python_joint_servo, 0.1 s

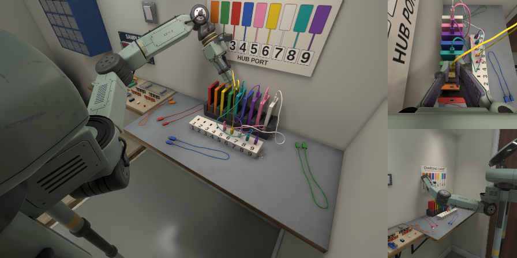R joints -51 101 73 76 -130 -88 -124, 790 -28 209, 1 -62 -79, -100 -1 0, 12. Torso joints 585. Base. Camera 168 -330 534, 58 47 -66, 60 -80 -4
arm.servo_j([-0.895, 1.769, 1.282, 1.334, -2.276, -1.540, -2.158])
arm.gripper.move(0.012)
torso.move(0.585)
base.move(0.000, 0.000, 0.000)

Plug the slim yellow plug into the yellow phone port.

arm.servo_j([-0.899, 1.764, 1.282, 1.329, -2.273, -1.546, -2.148])
arm.gripper.move(0.003)
